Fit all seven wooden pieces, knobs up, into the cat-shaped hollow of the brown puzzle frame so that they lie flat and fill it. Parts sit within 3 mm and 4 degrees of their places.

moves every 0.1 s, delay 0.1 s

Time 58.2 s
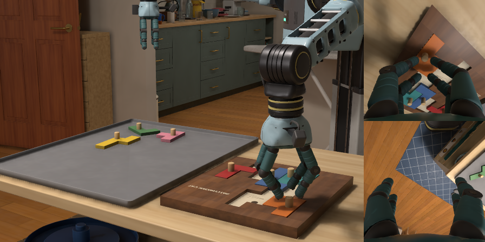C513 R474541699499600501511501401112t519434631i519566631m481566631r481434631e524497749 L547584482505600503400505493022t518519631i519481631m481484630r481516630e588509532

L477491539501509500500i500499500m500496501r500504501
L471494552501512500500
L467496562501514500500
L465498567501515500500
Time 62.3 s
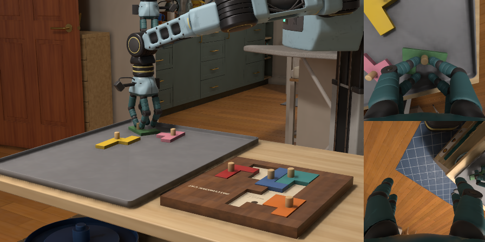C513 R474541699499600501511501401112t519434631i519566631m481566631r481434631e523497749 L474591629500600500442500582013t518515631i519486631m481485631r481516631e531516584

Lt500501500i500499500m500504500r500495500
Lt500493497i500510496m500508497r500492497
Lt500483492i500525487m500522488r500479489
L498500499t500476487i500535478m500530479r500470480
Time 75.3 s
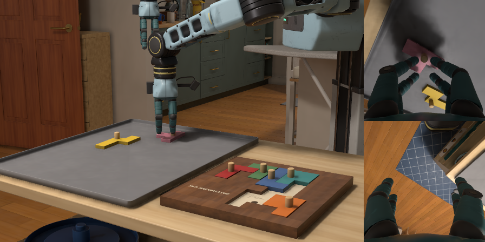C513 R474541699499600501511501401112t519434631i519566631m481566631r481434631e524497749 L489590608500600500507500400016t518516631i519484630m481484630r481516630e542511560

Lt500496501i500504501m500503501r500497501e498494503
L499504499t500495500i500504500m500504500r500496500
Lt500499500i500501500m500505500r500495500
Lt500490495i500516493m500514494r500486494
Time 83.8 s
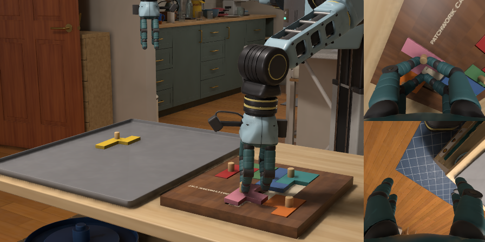C513 R474541699499600501511501401112t519434631i519566631m481566631r481434631e524496749 L534587489496600501501499600007t519510630i519487630m481495628r481505628e587509532

L498505494
L497506496499500499500
L497507496497500498500
L497508497496500497500
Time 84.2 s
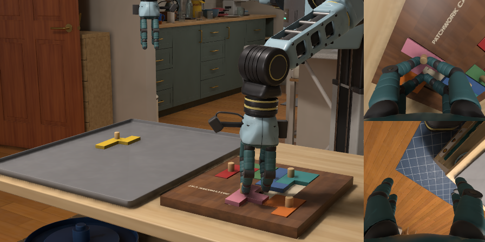C513 R474541699499600501511501401112t519434631i519566631m481566631r481434631e524496749 L534588488496600499501501600007t519510630i519488630m481495628r481505628e586510533

L496508498496500497500
L496508498
L496507498499500498500i500534477m500526482
hold
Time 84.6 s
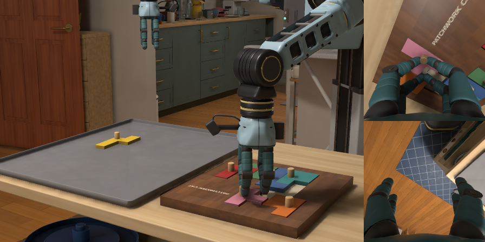C513 R474541699499600501511501401112t519434631i519566631m481566631r481434631e524496749 L534589488499600495501505600007t519510630i519488630m481495628r481505628e587510533

L497505497500500499500
hold
hold
L498505496501500501500
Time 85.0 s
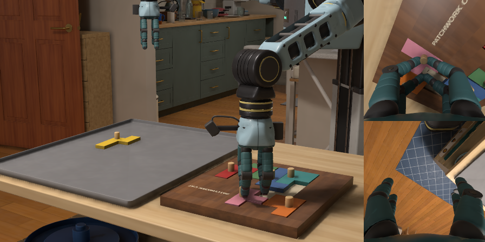C513 R474541699499600501511501401112t519434631i519566631m481566631r481434631e524496749 L534589489500600494501506600007t519510630i519488630m481495628r481505628e586510533

L499506496502500502500
L499506496502500502500
L498507496
hold
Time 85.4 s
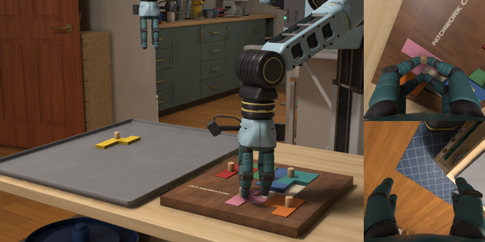C513 R474541699499600501511501401112t519434631i519566631m481566631r481434631e524496749 L534590489497600495501505600007t519510630i519488630m481495628r481505628e587510532

hold
hold
L497504496
hold
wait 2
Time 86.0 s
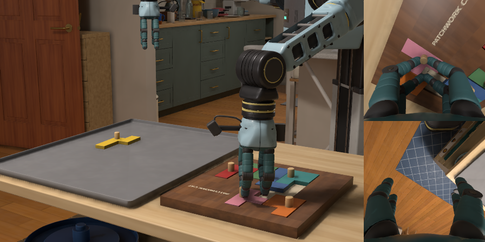C513 R474541699499600501511501401112t519434631i519566631m481566631r481434631e524496749 L534590488497600496501504600007t519510630i519488630m481495628r481505628e587510532

hold
Lt500480491i500535476r500473482
Lm500525482r500474482
Lr500475482
Lt500481490i500533477m500523483r500477482
Lt500491496i500518491m500510493r500490493
Lt500501500i500499500m500496500r500504500
Lt500502500i500498500m500494501r500506501
Lt500503500i500497500m500493501r500507501
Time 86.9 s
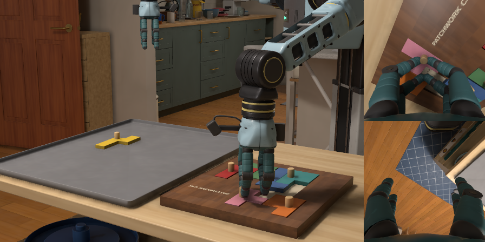C513 R474541699499600501511501401112t519434631i519566631m481566631r481434631e524496749 L534590489497600496501504600010t519512630i519486630m481493628r481507628e587510532

Lm500496501r500504501
Lr500501500
Lm500501500
Li500502500r500499500
Lt500501500i500501500m500498501r500502501
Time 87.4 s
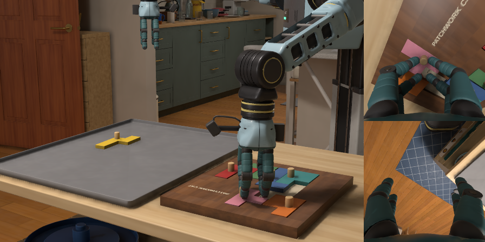C513 R474541699499600501511501401112t519434631i519566631m481566631r481434631e524496749 L534590489497600496501504600014t519514630i519484630m481489628r481511628e587510532

Lm500496502r500504502
Lm500497501
hold
Lr500501500
Lr500499500
L499504496m500501500r500499500
hold
L499504496
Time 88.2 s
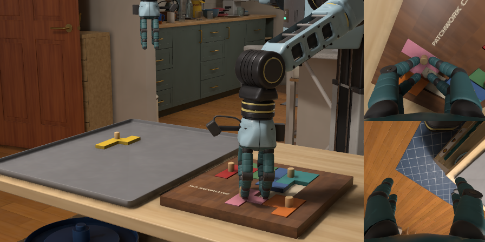C513 R474541699499600501511501401112t519434631i519566631m481566631r481434631e524496749 L534590489497600496501505600014t519515630i519484630m481486630r481514630e587510532

Lt500501501i500499501m500499501r500501501
Lm500498501r500502500
Lm500498501r500502500
L498502496t500505500i500496500m500495501r500505500
L498493496t500506500
L497484499t500504500
L491482509t500501500m500498500
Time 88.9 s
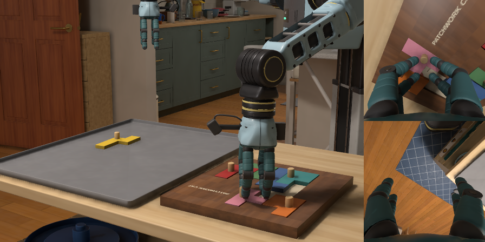C513 R474541699499600501511501401112t519434631i519566631m481566631r481434631e524496749 L534588488497600496501504600022t519519631i519481631m481482631r481518631e588509532

L483485522501501500500
L473490537m500499500
L466493548502501499500
L461496556502501499500
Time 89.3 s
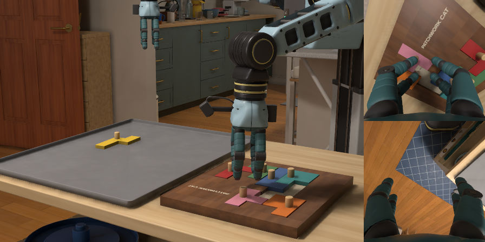C513 R474541699499600501511501401112t519434631i519566631m481566631r481434631e524496749 L529582496497600496502504600024t519520631i519480631m481480631r481519631e591507532

L459498560502502499500
L458500562
L458501562502501499500
L457502562502501499500
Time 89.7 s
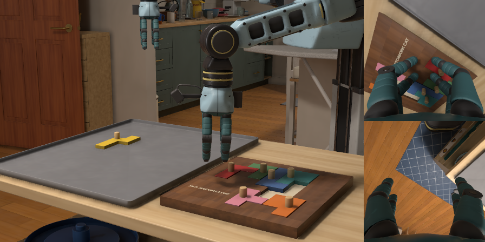C513 R474541699499600501511501401112t519434631i519566631m481566631r481434631e524496749 L516580518498600497503504600024t519520631i519480631m481480631r481519631e586507533

L457503563e470497508
L458503563502502500500e469495510
L458503563e464496514
L458502562e461498518
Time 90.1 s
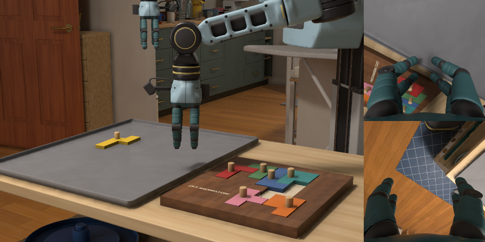C513 R474541699499600501511501401112t519434631i519566631m481566631r481434631e524495749 L501580541499600498504502600024t519520631i519480631m481480631r481519631e573508536

L458502563501501499500e460497523
L457502563
L457502563501502499500
L457503563
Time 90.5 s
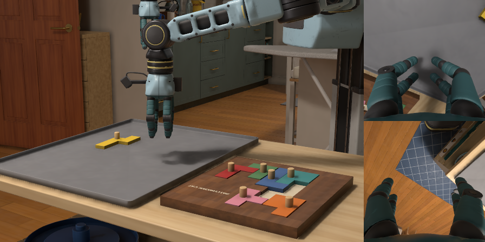C513 R474541699499600501511501401112t519434631i519566631m481566631r481434631e524495749 L486580564499600499506501600024t519520631i519480631m481480631r481519631e556509545

L458503562502502500500
L460504558
L464504551
L470505541
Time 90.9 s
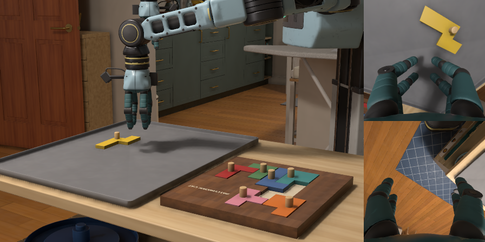C513 R474541699499600501511501401112t519434631i519566631m481566631r481434631e524495749 L470580589501600500508500600024t519520631i519480631m481480631r481519631e538512566

L477506529
L485505516
hold
hold
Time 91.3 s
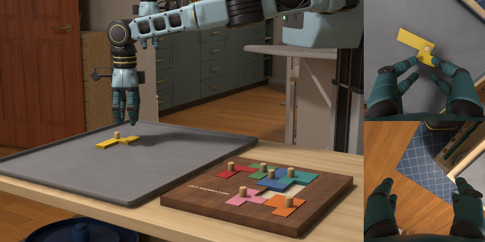C513 R474541699499600501511501401112t519434631i519566631m481566631r481434631e524495749 L464581599501600500508499600024t519520631i519480631m481480631r481519631e534513576

hold
hold
Re508505514 L492507501
L489512503
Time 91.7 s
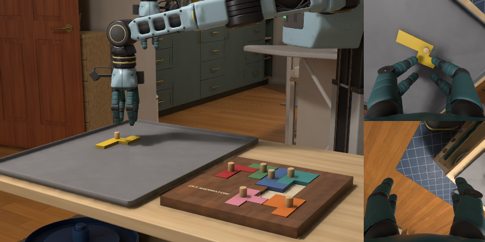C513 R474541699499600501511501401112t519434631i519566631m481566631r481434631e524495749 L464581599500600500508500600024t519520631i519480631m481480631r481519631e534513576

L489516504500501500500
L492517502
L495518500
L496519499i500501500m500501500
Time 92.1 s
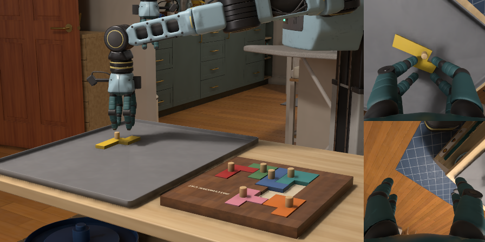C513 R474541699499600501511501401112t519434631i519566631m481566631r481434631e524497749 L462585600500600500509500600024t519520631i519480631m481480631r481519631e533517581

L495516498t500495499i500508498m500508498r500493499
L495513499t500495500i500505500m500505500r500496500
L495509499i500504500m500504500r500496500
L495507500t500496501i500503501m500503501r500497501
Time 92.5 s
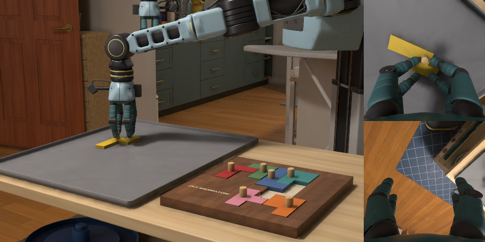C513 R474541699499600501511501401112t519434631i519566631m481566631r481434631e523497749 L462590600500600500509500600015t519516631i519485630m481485630r481515630e533520583

Lt500496500i500504500m500504500r500497500
Lt500495500i500505500m500504500r500496500
Lt500495498i500507497m500507498r500494498
Lt500485492i500523488m500521489r500479489
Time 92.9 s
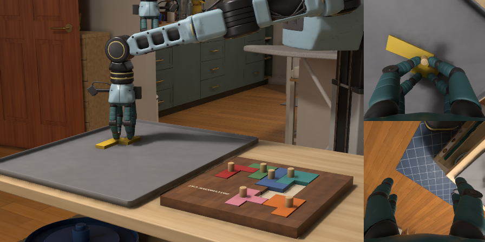C513 R474541699499600501511501401112t519434631i519566631m481566631r481434631e523497749 L462591600500600500509500600011t519513631i519486631m481488631r481513631e533520583

Lt500476486i500535477m500531478r500468479
L495501499t500478488i500533479m500526482r500474483
L496493499i500533478
L496484499t500478488i500534477m500525482r500474482
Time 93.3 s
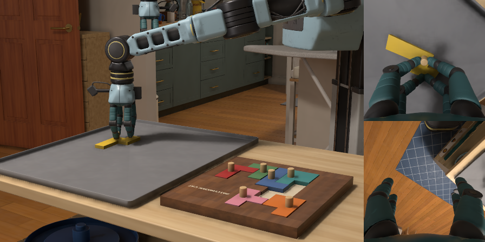C513 R474541699499600501511501401112t519434631i519566631m481566631r481434631e524497749 L462591600500600500509500600007t519511630i519488631m481496628r481506628e533520583

L496475499
L497471499
L497474499
L497482499
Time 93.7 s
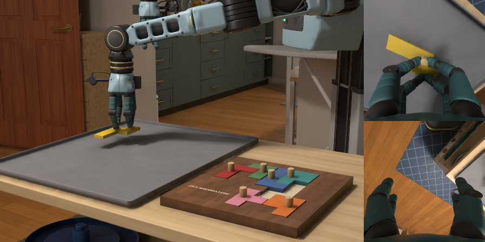C513 R474541699499600501511501401112t519434631i519566631m481566631r481434631e524497749 L462581600499600500509500600007t519511630i519488631m481496628r481506628e533514578

L497491500
hold
L496501499
hold
